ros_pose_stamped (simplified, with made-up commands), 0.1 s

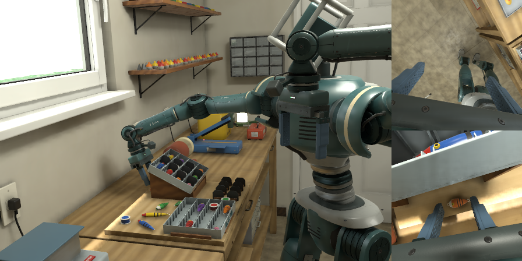R 427 -549 64, -27 25 -93, 68 73 0, 48. L 314 274 375, 0 0 -100, 0 -100 0, 110. Base. Camera 831 946 603, -37 -90 -22, -92 39 -5
right_pose: {position: {x: 0.4267, y: -0.5486, z: 0.0640}, orientation: {x: -0.361, y: -0.914, z: -0.068, w: 0.174}}
right_gripper: {position: 0.0478}
left_pose: {position: {x: 0.3139, y: 0.2740, z: 0.3753}, orientation: {x: 1.000, y: 0.000, z: 0.000, w: 0.000}}
left_gripper: {position: 0.1100}
base: {forward: 0.0000, left: 0.0000, turn_left: 0.000}

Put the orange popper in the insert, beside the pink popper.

right_pose: {position: {x: 0.4256, y: -0.5466, z: 0.0630}, orientation: {x: -0.361, y: -0.914, z: -0.068, w: 0.174}}
left_pose: {position: {x: 0.3138, y: 0.2739, z: 0.3754}, orientation: {x: 1.000, y: 0.000, z: 0.000, w: 0.000}}
base: {forward: 0.0001, left: 0.0000, turn_left: 0.000}
